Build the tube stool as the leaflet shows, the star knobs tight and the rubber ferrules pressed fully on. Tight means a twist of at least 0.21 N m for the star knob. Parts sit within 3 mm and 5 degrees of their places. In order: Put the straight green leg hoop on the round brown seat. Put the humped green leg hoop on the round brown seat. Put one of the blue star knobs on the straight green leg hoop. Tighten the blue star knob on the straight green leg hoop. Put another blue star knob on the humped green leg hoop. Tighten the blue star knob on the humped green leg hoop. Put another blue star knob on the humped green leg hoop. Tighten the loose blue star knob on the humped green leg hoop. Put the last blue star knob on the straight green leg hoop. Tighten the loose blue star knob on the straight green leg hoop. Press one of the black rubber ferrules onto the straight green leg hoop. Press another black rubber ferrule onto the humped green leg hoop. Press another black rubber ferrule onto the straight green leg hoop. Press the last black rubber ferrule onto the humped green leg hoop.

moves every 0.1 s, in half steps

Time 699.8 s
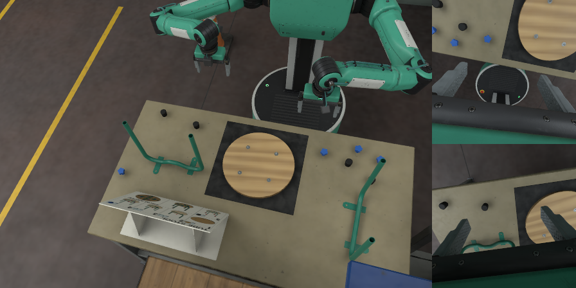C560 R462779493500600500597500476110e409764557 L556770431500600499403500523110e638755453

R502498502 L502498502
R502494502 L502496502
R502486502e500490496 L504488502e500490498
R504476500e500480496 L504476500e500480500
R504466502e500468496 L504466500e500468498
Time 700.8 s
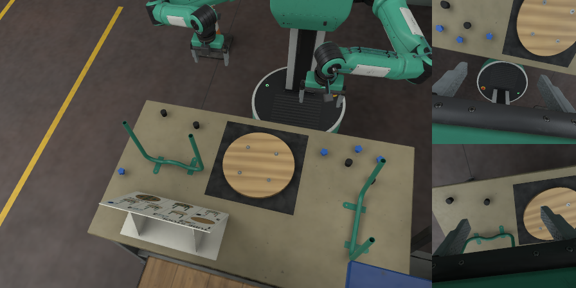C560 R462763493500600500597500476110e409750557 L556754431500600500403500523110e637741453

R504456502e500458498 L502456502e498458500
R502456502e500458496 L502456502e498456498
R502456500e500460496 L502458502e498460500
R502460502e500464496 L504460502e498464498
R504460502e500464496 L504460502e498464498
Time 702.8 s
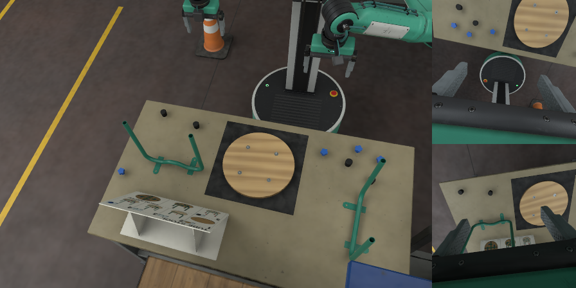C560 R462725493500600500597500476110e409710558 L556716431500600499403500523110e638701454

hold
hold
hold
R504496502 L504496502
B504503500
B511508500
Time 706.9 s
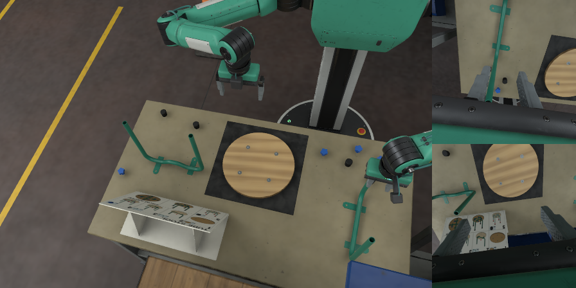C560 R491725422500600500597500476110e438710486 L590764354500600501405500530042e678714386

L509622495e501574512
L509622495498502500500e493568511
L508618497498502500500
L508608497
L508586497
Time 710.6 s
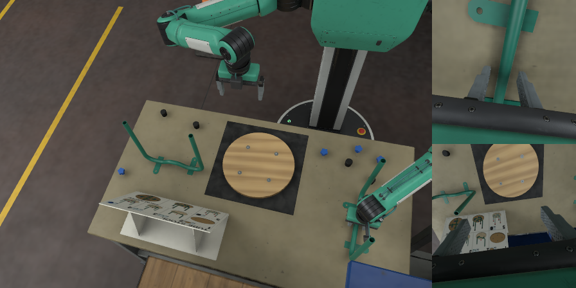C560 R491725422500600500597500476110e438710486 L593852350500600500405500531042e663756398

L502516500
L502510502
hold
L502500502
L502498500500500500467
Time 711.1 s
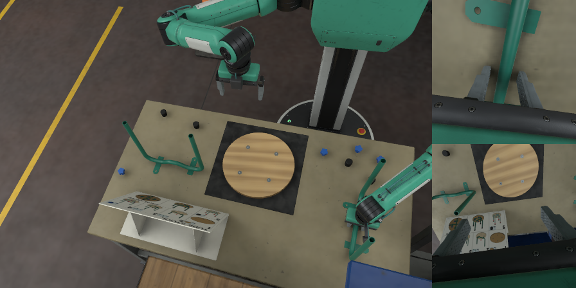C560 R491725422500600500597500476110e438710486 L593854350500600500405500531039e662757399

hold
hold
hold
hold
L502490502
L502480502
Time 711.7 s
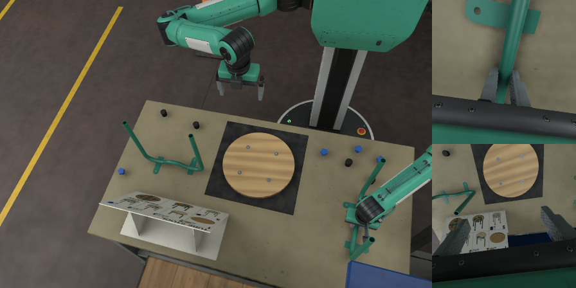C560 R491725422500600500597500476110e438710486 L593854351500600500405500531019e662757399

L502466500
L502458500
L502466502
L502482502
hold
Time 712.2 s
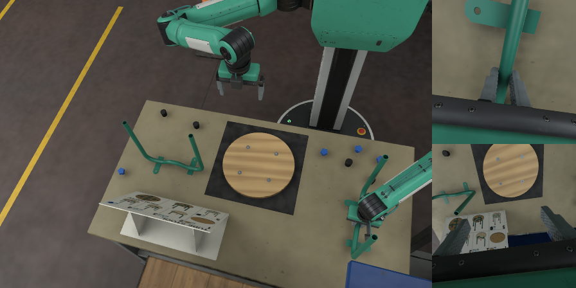C560 R491725422500600500597500476110e438710486 L593848350500600500405500531019e665754397

hold
hold
L502480502e499488492
L502464502498502500500
L502452500498504500500
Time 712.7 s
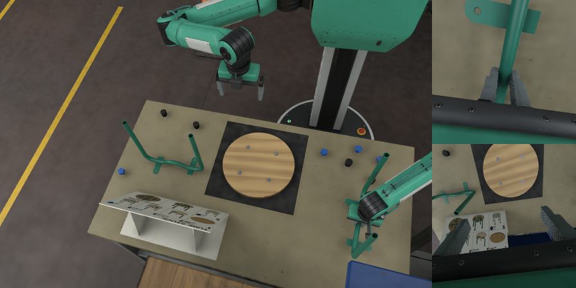C560 R491725422500600500597500476110e438710486 L593844351500600499405500532019e666752396

L502448502500504500500
L502450500502504500500
L502458502
L502476500500504500500
hold
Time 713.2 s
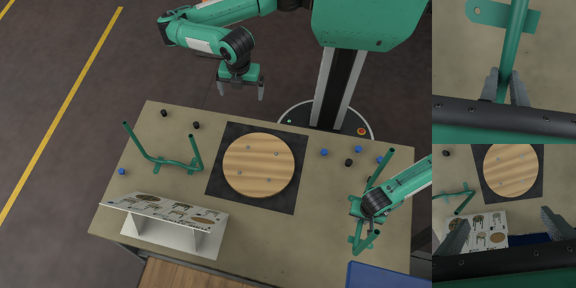C560 R491725422500600500597500476110e438710486 L593835350500600500407500536019e670748394

L502498502500502500500
hold
hold
hold
B499498501
B497494502
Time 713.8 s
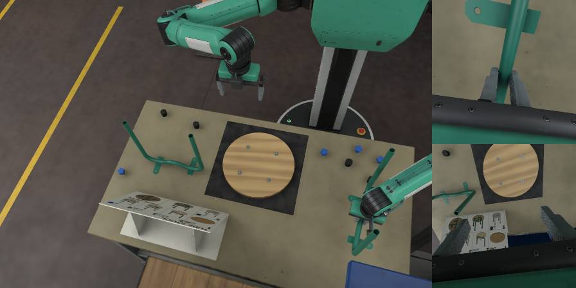C560 R491725422500600500597500476110e438710486 L593835351500600500407500536019e670748395

B494487504
L500494504 B491479507
B488472510
B485466512
B483460514
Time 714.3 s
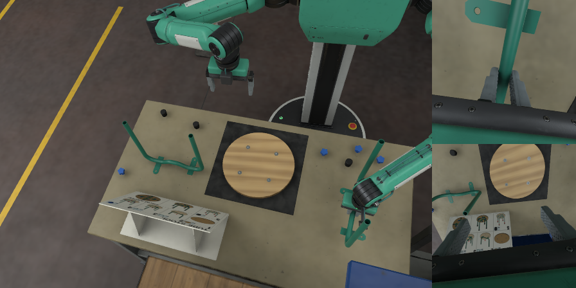C560 R483725427500600500598500479110e428710490 L588835358500600500406500533019e663748405

B481454516
B478448518
B476444519
B475441521
B473437522
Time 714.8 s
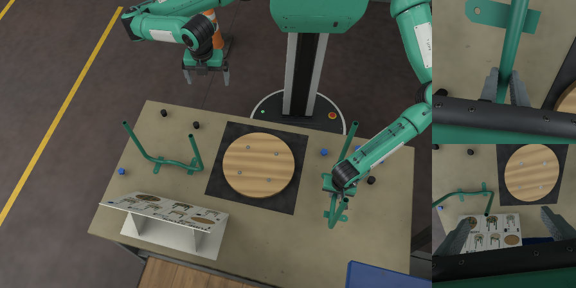C560 R462725438500600500599500486110e406710496 L572835377500600500403500526019e645748427

B472435523
B472433523
B472432523
B471432523
B472434523
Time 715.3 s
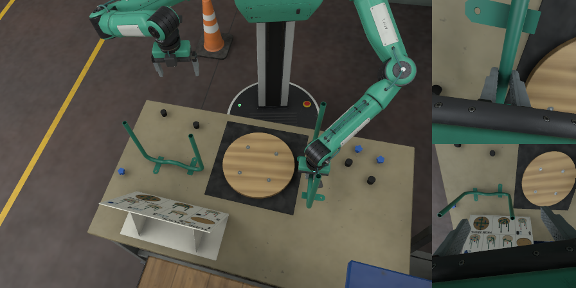C560 R440725448500600500600500494110e377710501 L554835396500600500402500518019e621748453

B473435523
B473437522
B474441520
B476445519
B479449518
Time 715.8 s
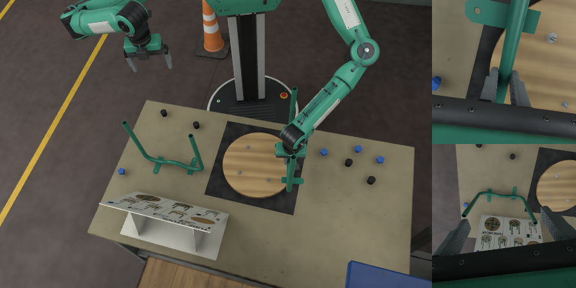C560 R415725457500600500600500503110e350710504 L533835415500600500400500510019e597748476

B481454516
B483460513
B485467511
B488474510
B491480507
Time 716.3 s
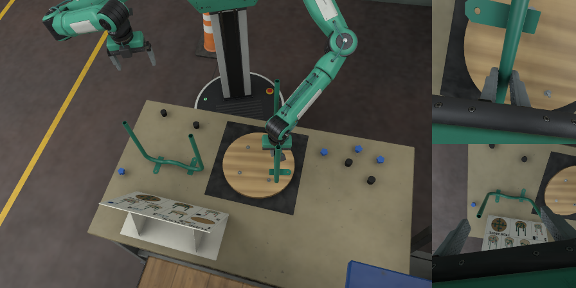C560 R401725461500600500600500507110e333710505 L521835424500600500400500505019e582748488

B495487504
B498494502
hold
hold
hold
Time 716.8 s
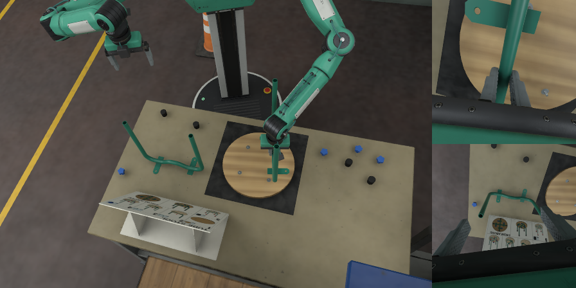C560 R400725460500600500600500508110e330710505 L520836424500600500400500505019e579748490

hold
hold
hold
hold
hold
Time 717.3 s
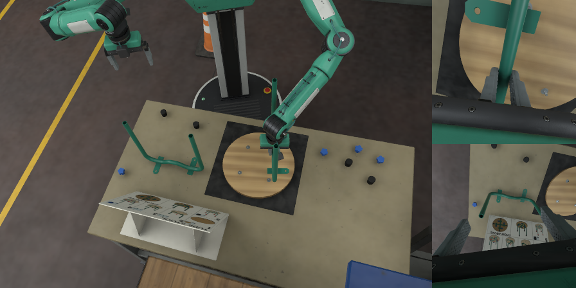C560 R400725461500600500600500507110e330710505 L520835424500600500400500505019e579748490

hold
hold
L502492500500482500500
L500490498500464500500
L492490499500454500500
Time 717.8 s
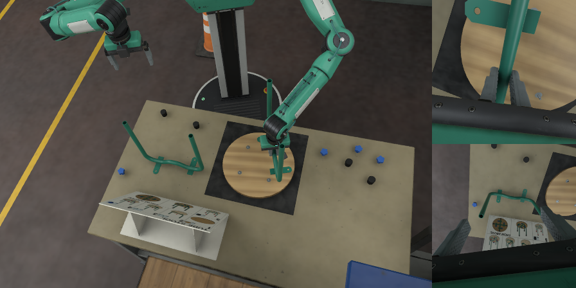C560 R400725461500600500600500508110e330710505 L520835424500600500400500491019e579749491

L484488500500450500500
L480490502500446500500
L478490502500446500500e480506494
L476492502500446500500e478506494
L476492498500446500500e477508494
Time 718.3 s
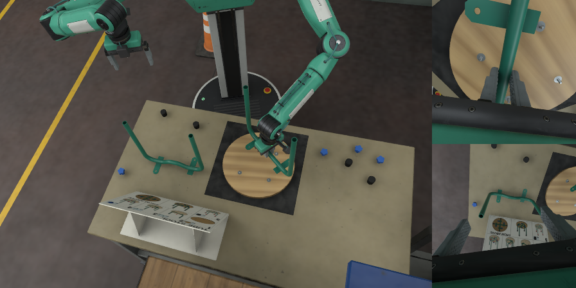C560 R400725461500600500600500507110e330710505 L514834424500600500417500444019e575751490

L474496497500446500500e472512495
L472494497500446500500e471510493
L476496498500446500500e472510495
L476498498498448500500e472512495
L478500498498448500500e472512497
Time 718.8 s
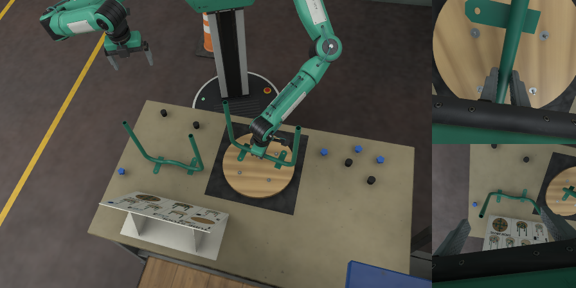C560 R400725461500600500600500507110e330710505 L507834422500600500460500408019e569754489

L478500500500448500500e472512497
L480498498500454502500e474510497
L486498501500462500500e478508498
L492498501500478500500e486504497
Le492502497
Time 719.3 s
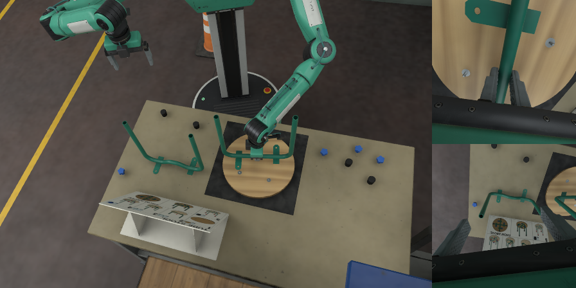C560 R400725461500600500600500508110e330710505 L502836422500600500493500400019e564757489

hold
hold
L506508503498498500500
L508520501498496500500
L506524501
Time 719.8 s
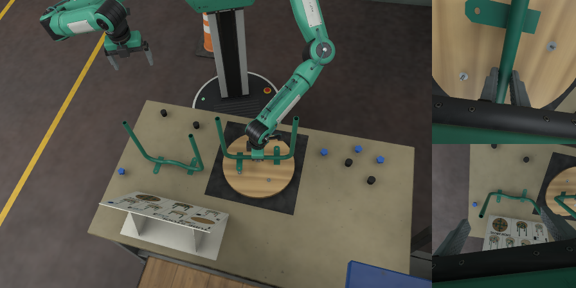C560 R400725461500600500600500508110e330710505 L503839422500600500494500400019e563758490

L502518500500498502500
L500514502
L502512504
L502510504
L502506502
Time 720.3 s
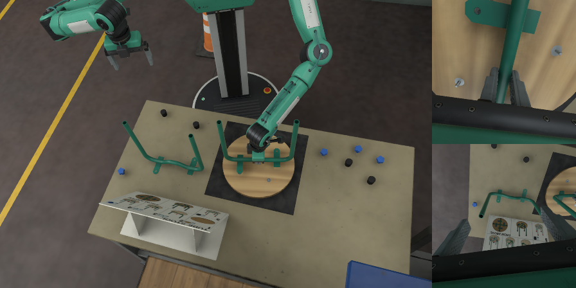C560 R400725461500600500600500507110e330710505 L503844422499600500495500400019e561760491

L500500502
hold
hold
hold
L504498502
L502500502500502500500
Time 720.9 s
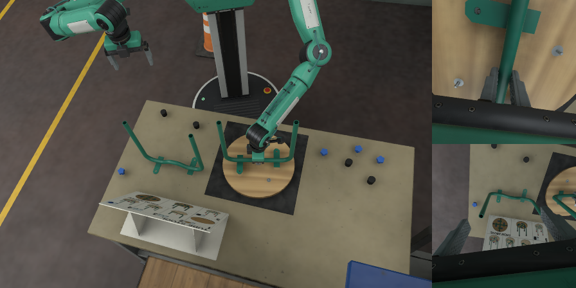C560 R400725461500600500600500507110e330710505 L503844422499600500495500400019e561760491

L502502502
L502504502
L502506502
L502508502
L502510502498500500500
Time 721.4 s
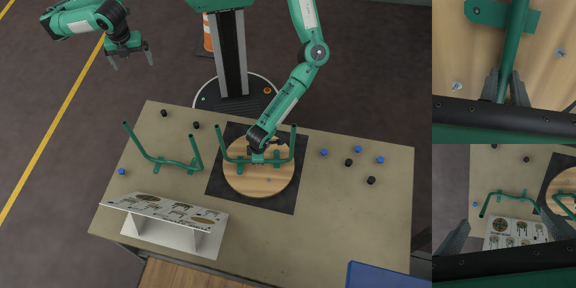C560 R400725461500600500600500507110e330710505 L503847421500600500494500400019e559761491

L502508502
L502504502
L502504502
L502502502
hold
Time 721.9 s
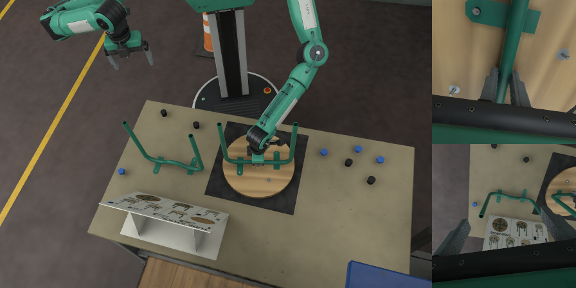C560 R400725461500600500600500508110e330710505 L503849421500600499494499400019e558762492

hold
L502502502502500500523
hold
hold
hold
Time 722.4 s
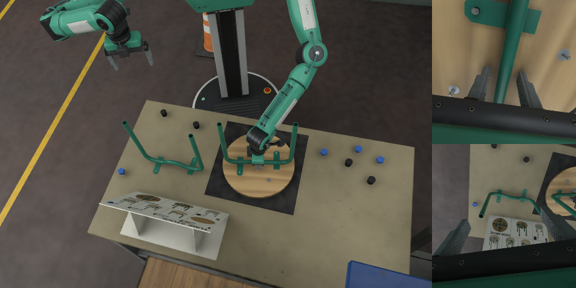C560 R400725461500600500600500508110e330710505 L503850421500600500494500400042e557762491

hold
hold
R504510496500510500460e500494500 L504478502e507488493
R507526489500522500460e498488502 L504458502e519480492
R508542481500534500460e498488502 L507452509500494500500
R511556475500542500460e500498498 L512458519500490500500
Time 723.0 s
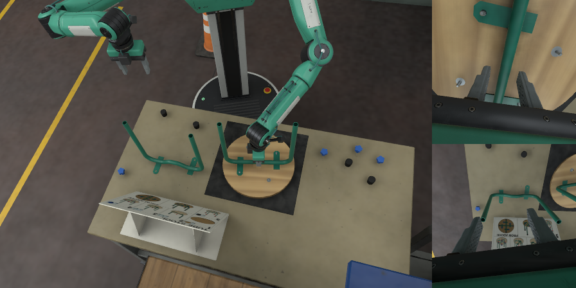C560 R401732457500600501599500489060e329708506 L504842423500600500497500400042e562760491

R513568469498552500472e507512493 L533456535
R515576465498558500500 L553450549500504500500
R515582465500562500500 L574456562502518500500
R515584465500564500500 L584464569502532500500
R516582463498564500500 L590468567502542500500
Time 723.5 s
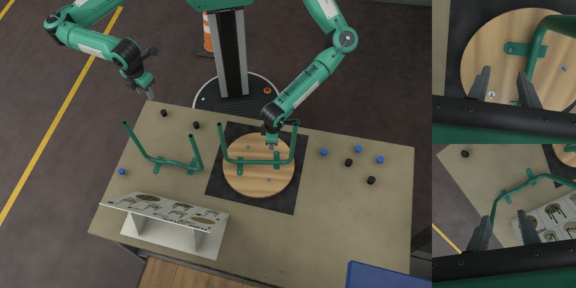C560 R404754447500600501579500438042e332714503 L521831436500600499482499402042e584755498

R513584465498564500500 L590472563502548500500e596468544
R513582465498564500500e520534480 L593470553500550500500e588460541
R513582465500564500500e522532478 L596468544500552500500e580456544
R514580463500564500500 L600468528502554500500e570454543
R514584463498562500500 L601470516502554500500e559456538
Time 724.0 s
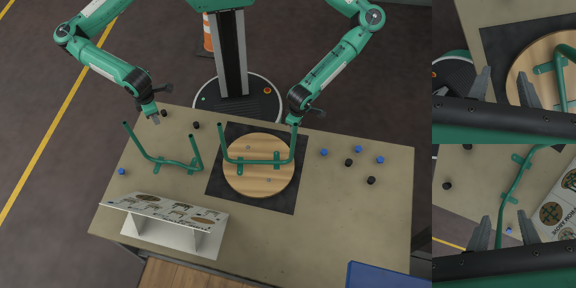C560 R407774438500600501536501407042e337723498 L543824447500600499443500418042e607745511

R512584461498560500500 L603472498502550500500e549458533
R512582461498558500500 L606476484500544500500
R507576467500554500500 L609486471500534500500
R505566474500548500500 L613496459500522500500
R502550484498538500500 L611506451500510500500
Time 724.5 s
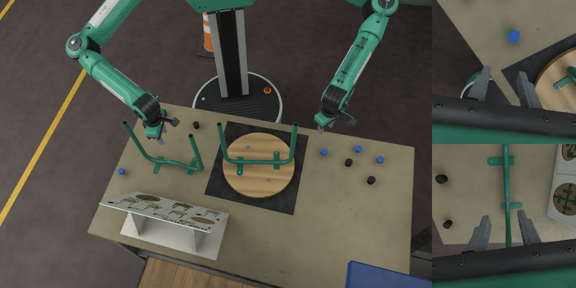C560 R410796428500600501482501402042e344733494 L575820440500600500418500443042e618736519

R501536490498528502500 L610516448500504500500
R500518498498516500500 L601522452500504500500e486502481
L589528456498508500500e480506474
R498498502 L565526468498512498500
L544524482498512498500
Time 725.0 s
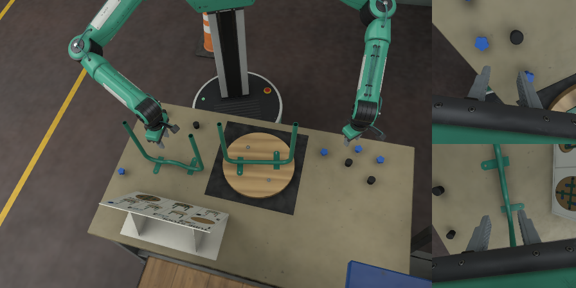C560 R410800427500600500472500404042e346736494 L598826429500600500414500449042e615737515

L521514492
hold
hold
L500498502500502500500
L500498502
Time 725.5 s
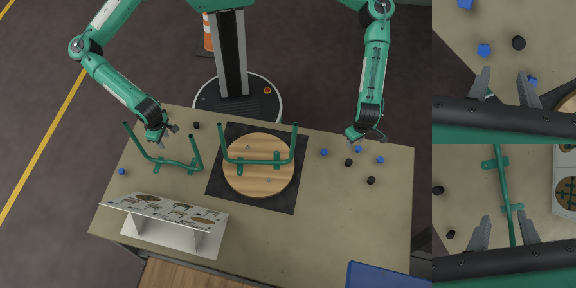C560 R410800427500600500472500404042e346736494 L600828428500600500413500451042e614738515

L498498502500500500500
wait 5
R500496504 L498498502
hold
hold
hold
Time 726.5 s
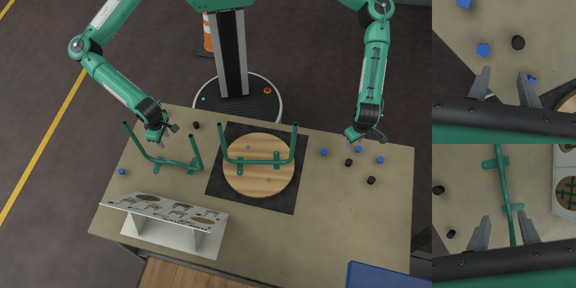C560 R410800427500600500472500404042e345735494 L599828428500600500413500451042e614738514

R494538501
R488576501502500502500
R490592503
R496582502500500500500
R500576504
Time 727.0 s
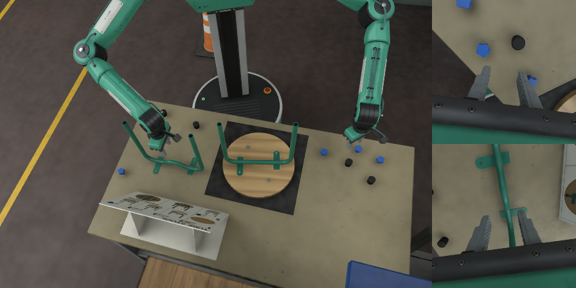C560 R408815427499600501472501404042e348742494 L599828428500600500413500451042e614738514

R500570504
R502564502
R500558502
R500550502
R500542504
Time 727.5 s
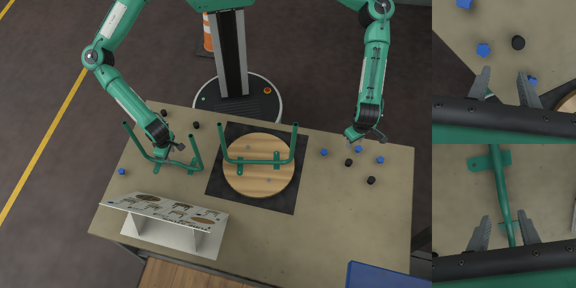C560 R408834427500600501472501404042e353749495 L599828428500600500413500451042e614738514

R500524502
hold
hold
hold
R500518502
